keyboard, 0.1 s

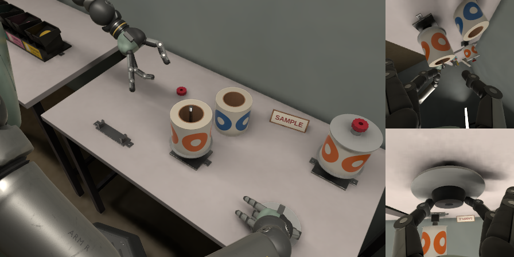R 234 842 400, 29 81 50, -87 0 50, 61, tips 0 -41 145, 23 103 129, 0 37 146, -23 98 133. L -108 615 800, 71 53 -47, 70 -45 55, 48, tips 0 34 145, 23 -102 129, 0 -32 146, -23 -101 131. Base. Camera 1682, 0 75 66, 100 0 0

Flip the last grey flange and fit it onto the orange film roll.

R> x18 thumb 0 5 -1 index 0 -2 2 middle 0 -8 -2 ring 0 -3 3 L> d5 r18 s10 i2 e3 l5 x1
